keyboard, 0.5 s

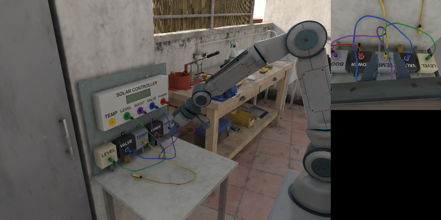R 18 455 854, -48 83 28, -49 1 -87, 28. Base. Camera 637, -1 38 92, 100 3 0

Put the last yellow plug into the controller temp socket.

> a50 f16 s34 q4
